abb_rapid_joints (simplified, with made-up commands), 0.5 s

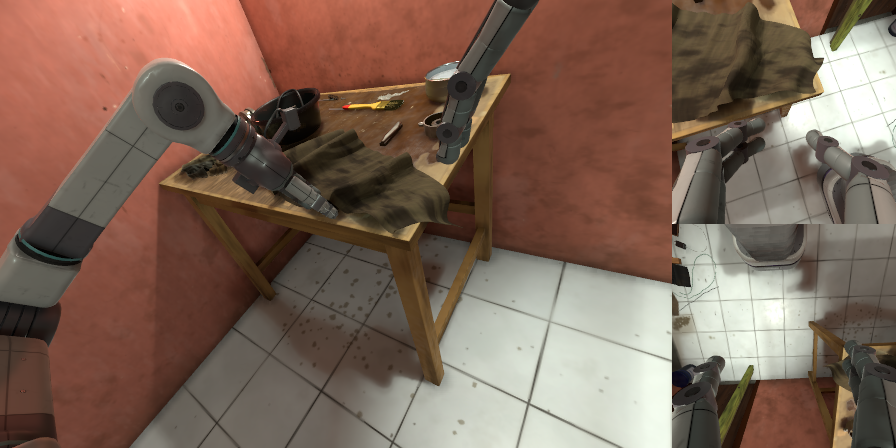R joints 157 10 -83 88 128 -103 -5, 561 69 252, 0 0 -100, 0 100 0, 126, tips 0 -75 146, 12 74 147, -12 74 147. L joints 81 86 -27 113 -85 89 -84, 603 380 110, 39 -15 -91, -35 -94 0, 44, tips 0 33 146, 12 -28 147, -12 -28 147. Torso joints 18. Camera 348 61 375, 51 60 -62, 54 -78 -31
T_ROB_R: MoveAbsJ [157.2,9.5,-83.1,87.9,127.7,-102.6,-4.9], v10, fine, tool0;
T_ROB_R: g_MoveTo 126.1;
T_ROB_R: Set_thumb [0.0,-74.9,145.6];
T_ROB_R: Set_index [11.5,73.6,146.7];
T_ROB_R: Set_middle [-11.5,73.6,146.7];
T_ROB_L: MoveAbsJ [81.1,86.1,-27.3,112.6,-85.0,88.7,-84.5], v10, fine, tool0;
T_ROB_L: g_MoveTo 44.1;
T_ROB_L: Set_thumb [0.0,33.0,145.9];
T_ROB_L: Set_index [11.5,-28.3,146.8];
T_ROB_L: Set_middle [-11.5,-28.3,146.8];
Set_torso [18.1];

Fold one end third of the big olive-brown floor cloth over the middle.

T_ROB_R: MoveAbsJ [157.3,9.6,-83.0,88.1,127.8,-102.6,-4.7], v10, fine, tool0;
T_ROB_L: MoveAbsJ [104.5,55.6,-46.4,90.1,-99.9,111.0,-90.1], v300, fine, tool0;
T_ROB_L: g_MoveTo 42.4;
T_ROB_L: Set_thumb [0.0,30.2,145.9];
T_ROB_L: Set_index [11.5,-29.2,147.0];
T_ROB_L: Set_middle [-11.5,-29.2,147.0];
